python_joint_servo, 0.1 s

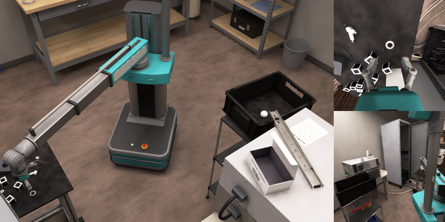R joints 20 255 255 1 -90 25, 983 -331 93, 0 1 -100, 70 71 1, 54. Torso joints 549. Camera 1704 475 1433, -70 -12 -70, -17 99 0
arm.servo_j([0.343, 0.255, 0.255, 0.009, -1.577, 0.435])
arm.gripper.move(0.054)
torso.move(0.549)

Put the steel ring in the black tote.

torso.move(0.521)
